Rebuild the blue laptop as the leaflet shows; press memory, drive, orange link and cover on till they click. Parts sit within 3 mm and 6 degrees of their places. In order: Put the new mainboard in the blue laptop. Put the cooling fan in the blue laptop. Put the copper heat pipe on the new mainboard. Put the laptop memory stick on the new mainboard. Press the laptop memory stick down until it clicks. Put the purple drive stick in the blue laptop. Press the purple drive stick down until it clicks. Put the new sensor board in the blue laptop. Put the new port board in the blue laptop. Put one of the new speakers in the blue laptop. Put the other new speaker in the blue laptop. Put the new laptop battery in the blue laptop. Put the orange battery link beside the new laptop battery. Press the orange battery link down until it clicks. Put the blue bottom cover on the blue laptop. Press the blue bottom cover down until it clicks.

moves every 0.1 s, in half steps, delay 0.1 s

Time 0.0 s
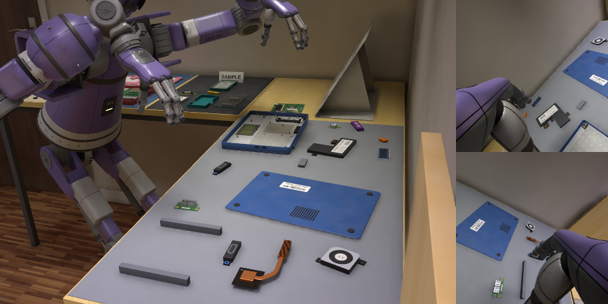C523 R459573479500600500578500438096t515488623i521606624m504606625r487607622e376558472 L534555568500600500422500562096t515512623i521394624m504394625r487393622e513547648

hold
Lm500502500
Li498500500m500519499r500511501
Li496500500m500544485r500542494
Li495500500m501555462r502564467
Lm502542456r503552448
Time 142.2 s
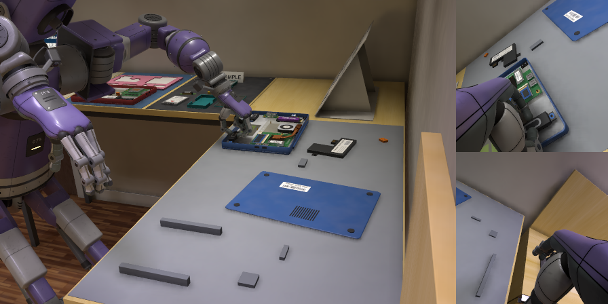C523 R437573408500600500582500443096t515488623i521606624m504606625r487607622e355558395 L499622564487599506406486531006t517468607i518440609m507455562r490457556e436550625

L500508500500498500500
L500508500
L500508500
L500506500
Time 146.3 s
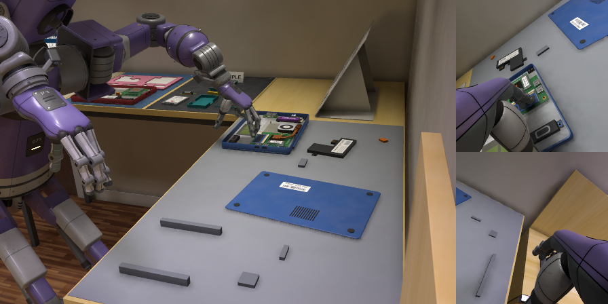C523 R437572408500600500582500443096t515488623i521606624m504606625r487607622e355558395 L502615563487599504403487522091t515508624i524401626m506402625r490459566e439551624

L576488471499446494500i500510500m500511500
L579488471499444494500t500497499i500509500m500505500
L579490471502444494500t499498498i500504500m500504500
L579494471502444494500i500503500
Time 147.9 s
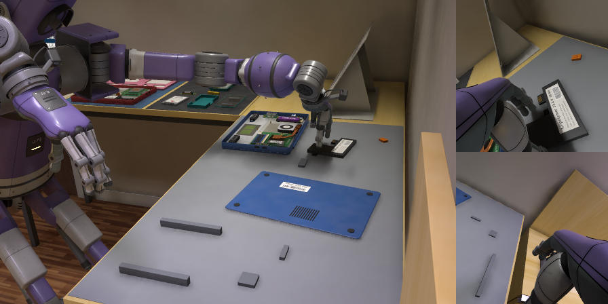C523 R437573408500600500582500443096t515488623i521606624m504606625r487607622e355558395 L560618542500600500464500407060t515491625i524416625m506415625r490460566e485569556

hold
L500514500
L499528502
L499532502
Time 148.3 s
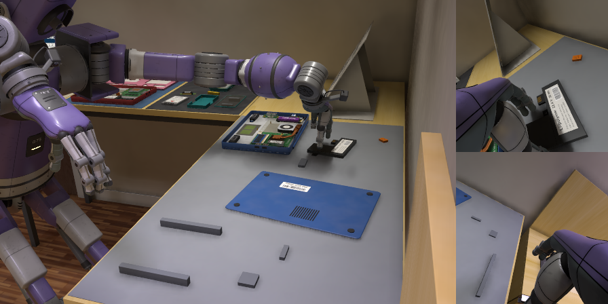C523 R437573408500600500582500443096t515488623i521606624m504606625r487607622e355558395 L560620542501600500464501407061t515491625i524415625m506415625r490460566e485570557

L500528500
L500516500
L500506500
L500504500503502500500
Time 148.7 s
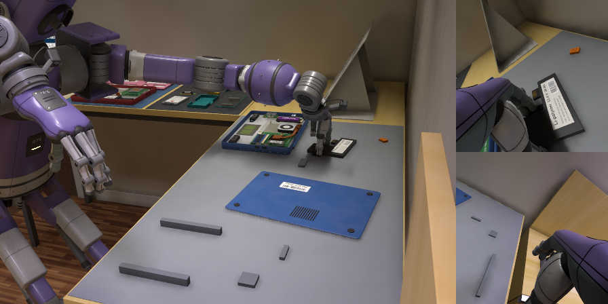C523 R437572408500600500582500443096t515488623i521606624m504606625r487607622e355558395 L560624543501600500464500407061t515491625i524415625m506415625r490460566e484572556

hold
hold
L500506500
L500508500t500498500i500502500m500503500
Lt500495500i500505500m500505500
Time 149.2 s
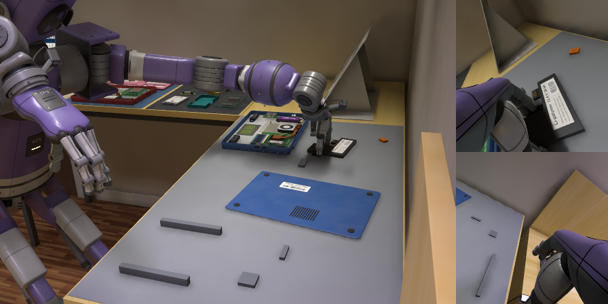C523 R437572408500600500582500443096t515488623i521606624m504606625r487607622e355558395 L560624543501600501463501407061t515491624i524415625m506415625r490460566e484572556

hold
L502508501502500501500i500505500m500505500
Lt500495500i500505500m500499500
Li500505500m500499500
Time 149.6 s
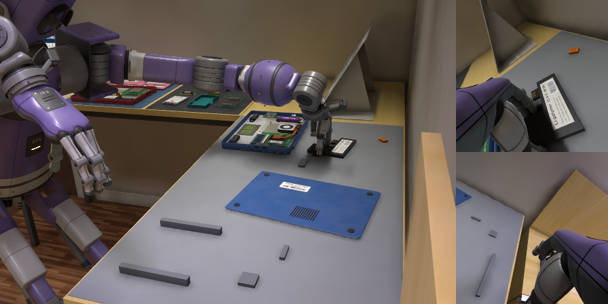C523 R437573408500600500582500443096t515488623i521606624m504606625r487607622e355558395 L560624542501600500463500407054t514490624i524421626m506420625r490460566e484572556

Li500505500
Lt501495500i500505500
Lt501495500i500501500
Lt501499500
Lt501486499i499507499m500506499r500500498
Lt502473495i499514497m500513497r500500497
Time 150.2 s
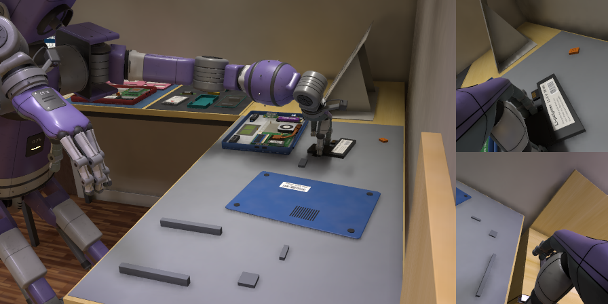C523 R437573408500600500582500443096t515488623i521606624m504606625r487607622e355558395 L560624542501600500463501407052t514489624i524424626m506420625r490460566e484572556

L499506502t503462491i498519496m500517496
L499502502i498518495r500500497
L500494503t503462490i498521495m499516496r500500497
L500482503
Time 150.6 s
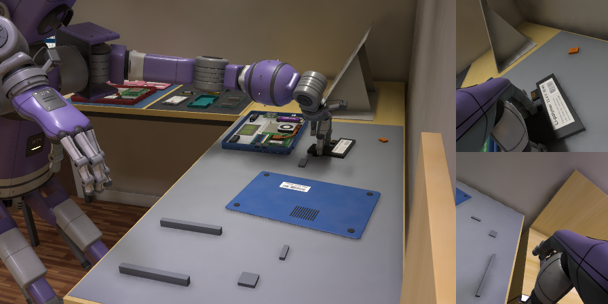C523 R437573408500600500582500443096t515488623i521606624m504606625r487607622e355558395 L560624543500600501463501407046t514486624i524426625m506423625r490460562e484571556

L500470500r500500497
L500460500
L500456500
L500470500r500499497
